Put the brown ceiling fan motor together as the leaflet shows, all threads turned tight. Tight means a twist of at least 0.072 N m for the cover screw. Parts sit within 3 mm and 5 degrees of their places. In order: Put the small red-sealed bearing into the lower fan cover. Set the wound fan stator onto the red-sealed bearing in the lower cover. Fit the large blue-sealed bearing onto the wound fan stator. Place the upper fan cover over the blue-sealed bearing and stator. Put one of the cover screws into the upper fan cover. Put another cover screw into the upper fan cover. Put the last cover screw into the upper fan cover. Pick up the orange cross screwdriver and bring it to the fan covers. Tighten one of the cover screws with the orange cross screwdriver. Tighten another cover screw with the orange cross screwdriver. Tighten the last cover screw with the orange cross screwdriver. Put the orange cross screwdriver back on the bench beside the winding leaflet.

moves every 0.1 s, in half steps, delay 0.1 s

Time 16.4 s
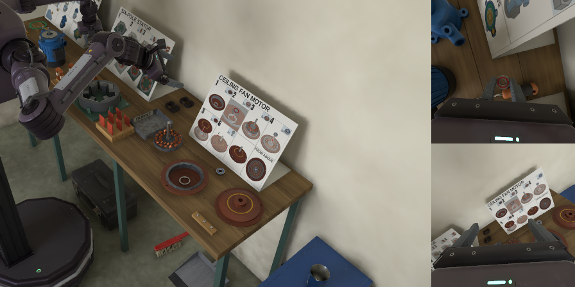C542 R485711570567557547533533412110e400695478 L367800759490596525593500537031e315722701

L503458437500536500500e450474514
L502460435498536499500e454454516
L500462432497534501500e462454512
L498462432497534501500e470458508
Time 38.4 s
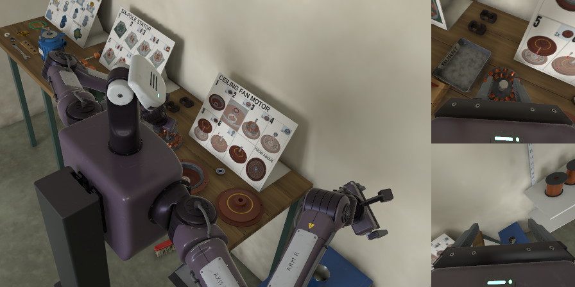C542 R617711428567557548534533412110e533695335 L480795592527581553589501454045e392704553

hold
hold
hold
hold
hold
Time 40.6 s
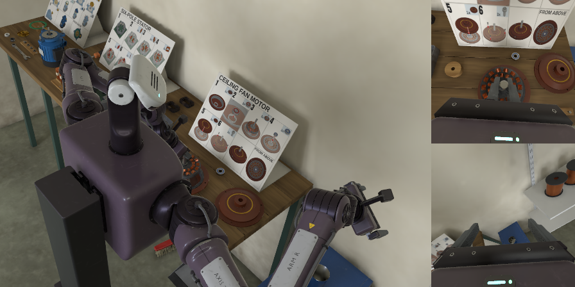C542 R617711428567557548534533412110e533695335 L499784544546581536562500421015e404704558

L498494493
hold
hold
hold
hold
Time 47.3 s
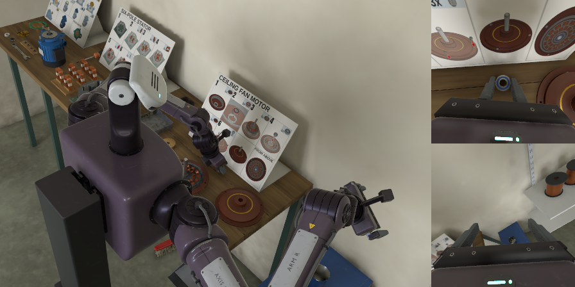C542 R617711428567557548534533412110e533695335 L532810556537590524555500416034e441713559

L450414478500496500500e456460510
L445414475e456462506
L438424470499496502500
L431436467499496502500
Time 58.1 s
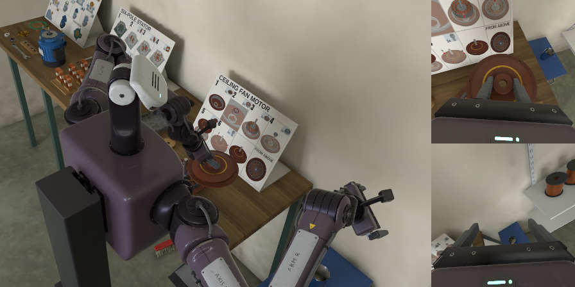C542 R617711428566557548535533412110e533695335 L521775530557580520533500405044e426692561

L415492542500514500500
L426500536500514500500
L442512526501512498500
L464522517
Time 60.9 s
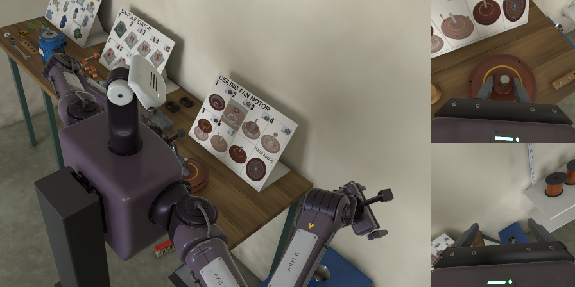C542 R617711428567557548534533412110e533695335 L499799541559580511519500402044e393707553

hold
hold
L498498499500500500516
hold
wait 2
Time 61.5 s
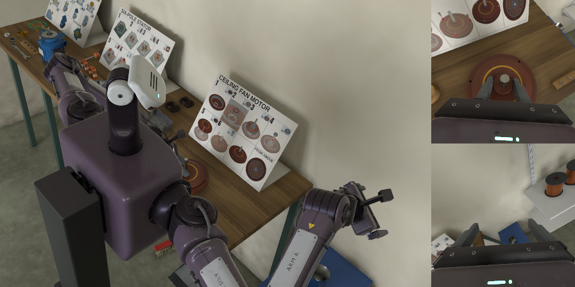C542 R617711428567557548534533412110e533695335 L499800541559580511519500402045e393707554

hold
hold
L491488497
L479468495
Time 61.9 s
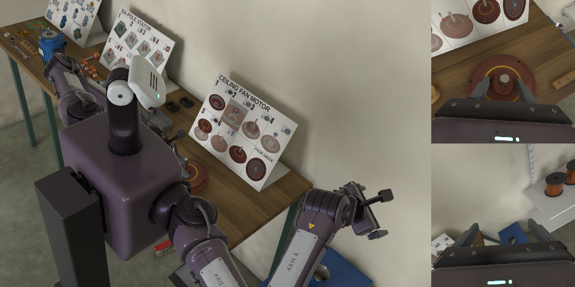C542 R617711428567557548534533412110e533695335 L498799541559580511519500402060e393707553

L471444492499496502500
L473424486496492505500
L487418476492486512464
L504424465487478519500
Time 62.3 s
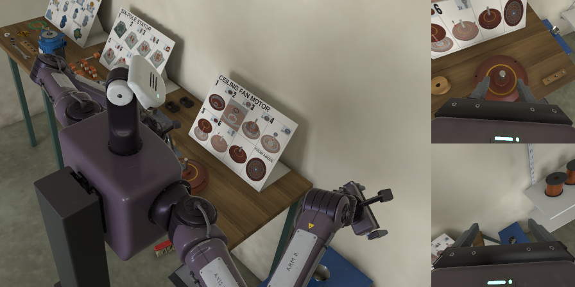C542 R617711427567557548535533412110e533695335 L493786538556582512523498403060e384704548

L520444454486472521500
L533472437488472521500
L539492420488472521500
L539498412488472521500
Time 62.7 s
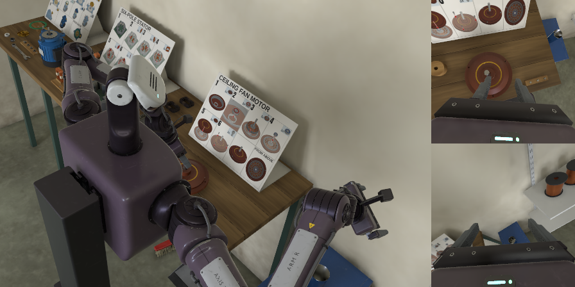C542 R617711428567557548534533412110e533695335 L499776527541590513542494410046e406698558

L537504411488474521500e687456493
L534516416486472521500e664442468
L527530429486472521500e634454456
L520546443486472521500e603496460
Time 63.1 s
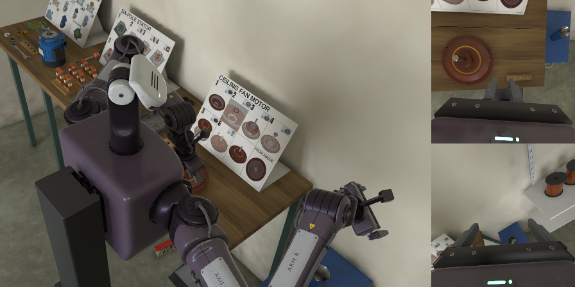C542 R617712427567557548534533412110e533694335 L507779508523597511561494421024e446689558

L513560456486472521500e575534473
L507576468485474520500e557554477
L502578477488476517500
L499564485492482512500
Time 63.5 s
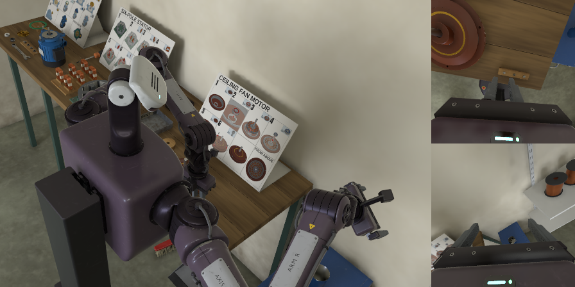C542 R617712427567557548534533412110e533695335 L510794499506600504577498436024e465693551

L499542491493488508500
L498518495
hold
hold
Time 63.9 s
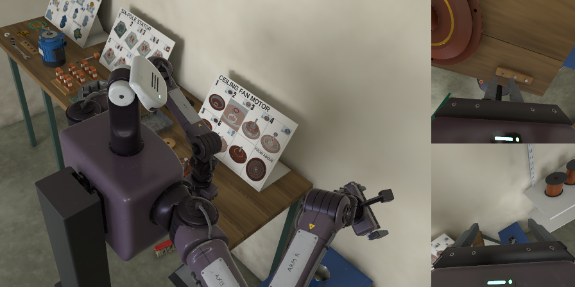C542 R617711427567557548534533412110e533695335 L511802497500600500582500442024e469701549

hold
hold
L501514504
L503530510
L502534507
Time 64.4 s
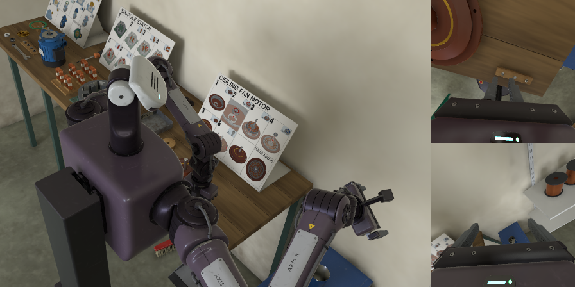C542 R617711427567557548534533412110e533695335 L511803498500600500582500442024e468701549

L502532505
L499528504500500500500
L497522501
L498512499
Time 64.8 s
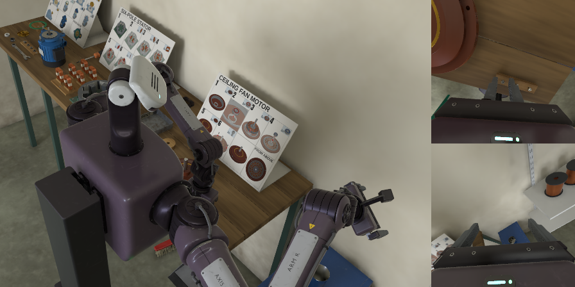C542 R617711427567557548534533412110e533695335 L512810499500600500582500442024e469706548

L498504499
hold
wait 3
L496498501
hold
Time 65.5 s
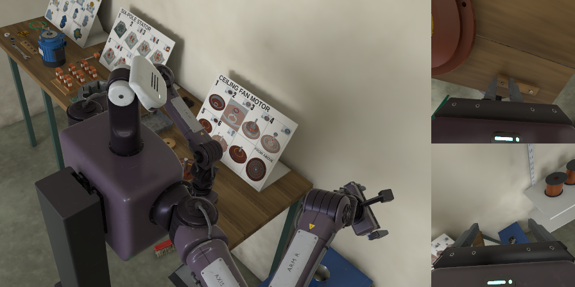C542 R617711427567557548534533412110e533695335 L512812499500600500582500442024e470707548

hold
hold
L497500501500500500476
hold
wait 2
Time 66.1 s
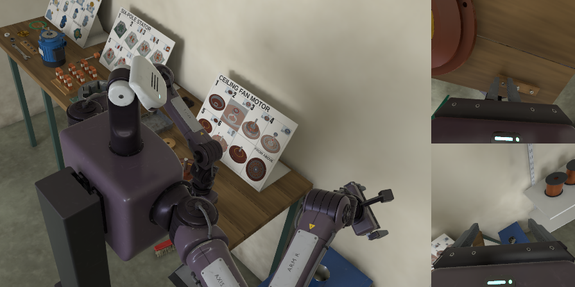C542 R617711427567557548534533412110e533695335 L512812499500600500582500442010e469707548

hold
hold
L496486501
L494462504500498500500
L491440520500492500500e480460516
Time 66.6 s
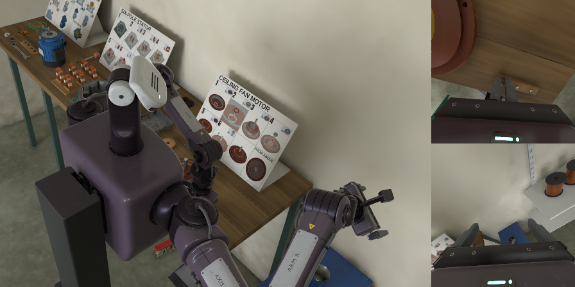C542 R617711427567557548534533412110e533695335 L512811499500600500582500442008e469706548

L486424540500482500500e463452521
L481418553500478500500e446452528
L479416560500476500500e441448524
L479420567500474500500e442434516
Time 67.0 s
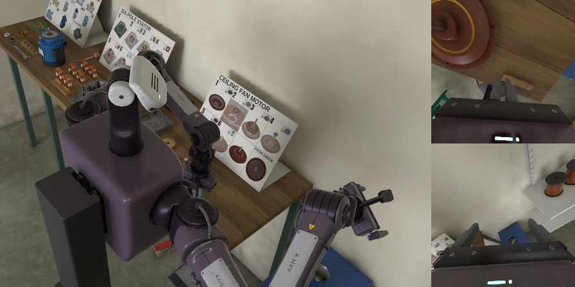C542 R617712427567557548534533412110e533695335 L509796507500600500588500452008e460696553

L476430574499474502500e433440515
L473444582499474502500e431446510
L470462591500474500500e430462507
L470478598500474500500e433486508
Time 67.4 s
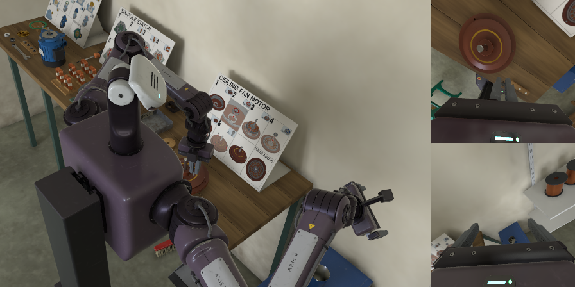C542 R617711427567557548534533412110e533695335 L505780523500600500596500470008e445683557

L469494601500474500500e442504509
L468516599502472501500
L470538591502472501500
L475558576500472500500
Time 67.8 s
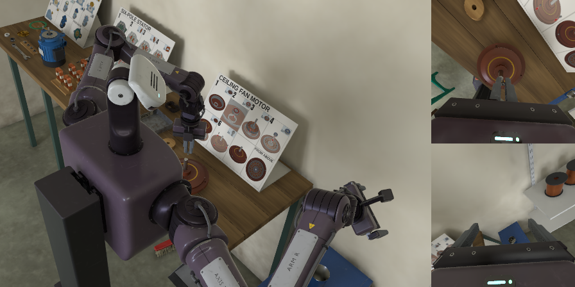C542 R617711428567557548534533412110e533695335 L498779546500600500600500491008e431683559

L481574559501472498500
L484574539503478499500
L490560522503484499500
L495536509500490500500
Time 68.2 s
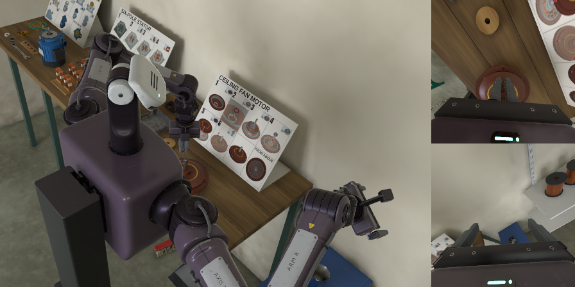C542 R617711428567557548534533412110e533695335 L494794559500600500599500511008e428691561

L497514503500496500500
hold
hold
L498510506
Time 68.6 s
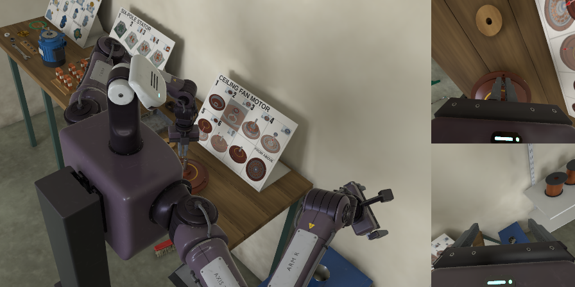C542 R617711427567557548534533412110e533695335 L494799561500600500599500516008e429693561

L497520514
L497520509
L497514503
L498510499
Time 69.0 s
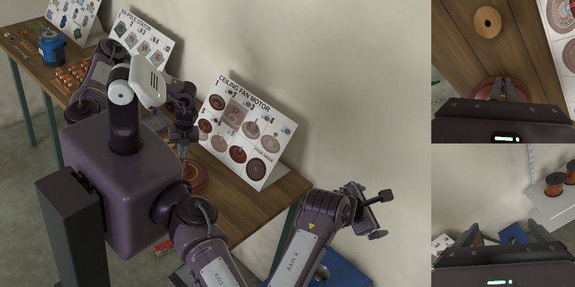C542 R617711428567557548534533412110e533695335 L494802563500600500599500516008e430695561

L498510499
hold
hold
hold
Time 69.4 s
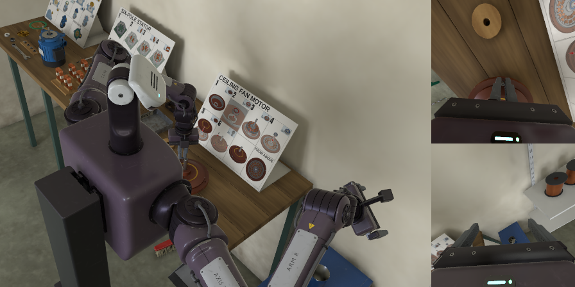C542 R617711427567557548534533412110e533695335 L494805563500600500599500516008e431696561

L498504499
L496508499
L496506499
hold
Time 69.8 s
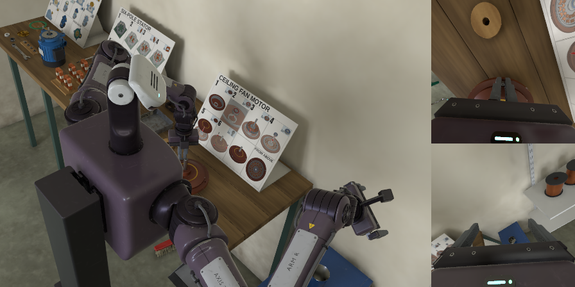C542 R617711427567557548534533412110e533695335 L494806563500600500599500516008e431697561

L498500499
hold
L498500499500500500510
L498500499500500500508
hold
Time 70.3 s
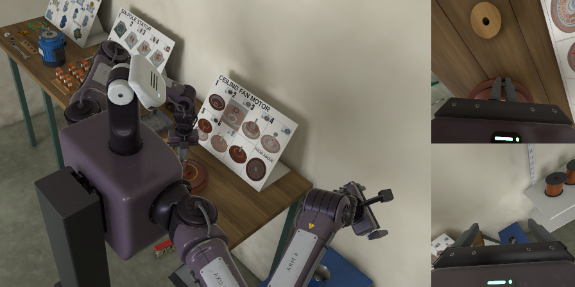C542 R617711427567557548534533412110e533695335 L494806563500600500599500516008e431697561

hold
L498494499
L498474499
L498448495501502498508
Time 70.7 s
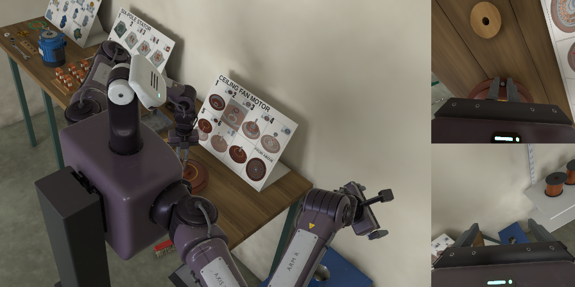C542 R617711428567557548534533412110e533695335 L494806563500600500599500516016e431697561

L501424485500508500500
L505410472500512500500
L511408457500516500500e498456493
L514416443500518500500
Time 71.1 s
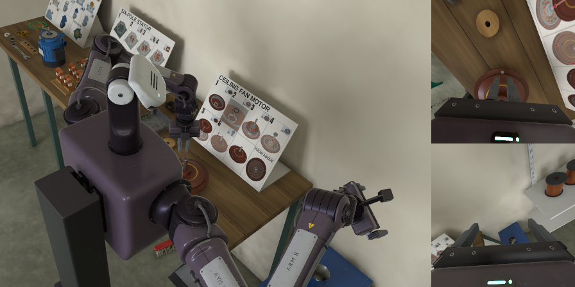C542 R617711428567557548534533412110e533695335 L495790559500600500599500510021e427691561

L520442424499518502500
L525468409499516502500
L528486402500516500500
L527498397498516499500e565490489
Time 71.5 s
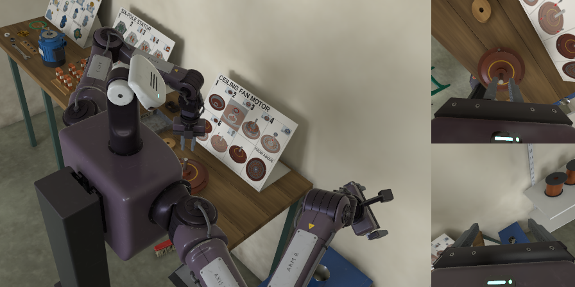C542 R617711427567557548534533412110e533695335 L499777543500600501600500497024e432684559

L527506397498516499500
L527512399500516500500
L525524403500516500500
L524536407498516499500
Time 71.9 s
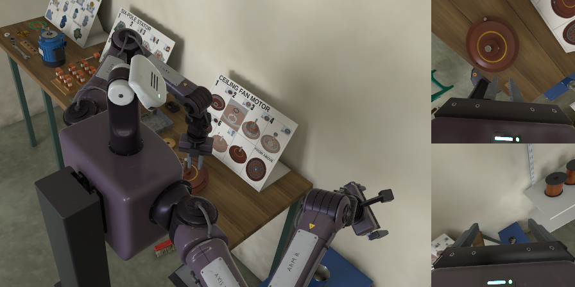C542 R617711427567557548534533412110e533695335 L506778520500600501599500484024e447683556

L524550413498516499500
L521562421500516500500e583532463
L518568426500514500500e578536459
L517564434499514497500
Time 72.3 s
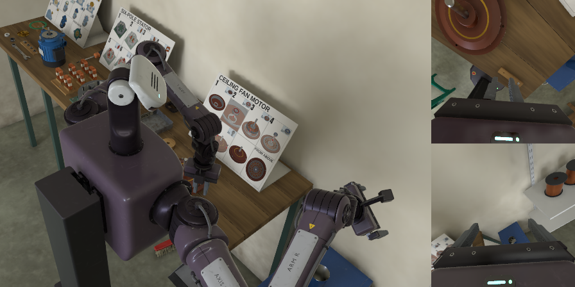C542 R617711427567557548534533412110e533695335 L512789501499600500596501472024e466689549

L512552449499512497500
L506536464501508498500
L502516482
L498504495
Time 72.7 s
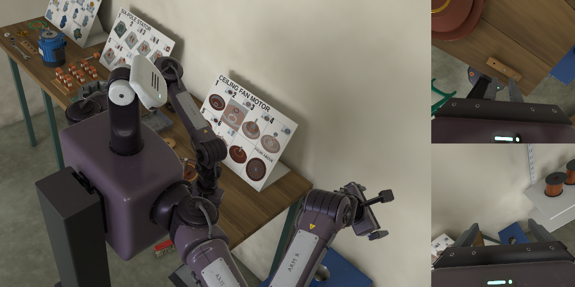C542 R617711427567557548534533412110e533694335 L515801489500600501593500464024e477697542

hold
L497498501
L499500502
L501514504
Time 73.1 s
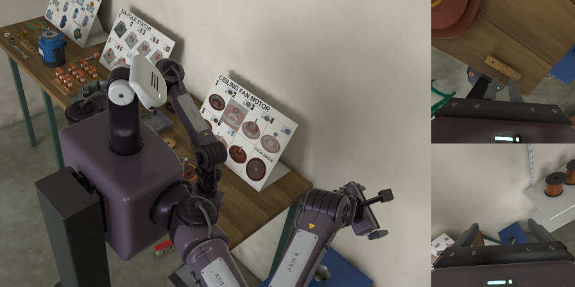C542 R617711427567557548534533412110e533694335 L515802488500600501593500464024e478697541

L501530509
L501534509
L499532508
L496528505
